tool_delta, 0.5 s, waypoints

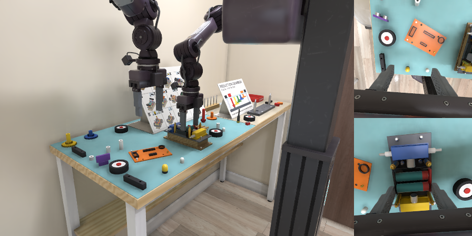R 52 291 863, -1 100 0, 64 0 77, 71. L -83 182 686, 0 100 0, 65 0 76, 73. Base. Camera 364, 0 29 96, 100 -1 0

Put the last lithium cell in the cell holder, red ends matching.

R500501494500500500467 L500502500500500500500 B500500500
